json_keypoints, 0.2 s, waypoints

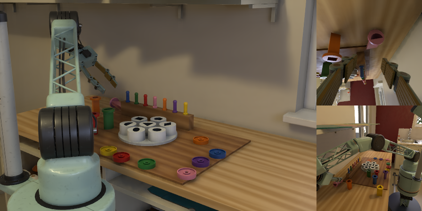R 721 561 1000, 6 -79 -61, 98 -8 20, 70. Base. Camera -583 -811 1423, 75 60 -27, 63 -78 0
{"arm": {"points": [713.8, 655.8, 1073.1, 677.5, 564.7, 990.7, 765.3, 557.5, 1009.0]}, "base": [0.0, 0.0, 0.000]}

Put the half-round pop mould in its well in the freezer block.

{"arm": {"points": [759.4, 642.1, 1050.4, 712.0, 570.1, 955.5, 799.9, 554.0, 966.6]}, "base": [0.0, -0.3, 0.000]}
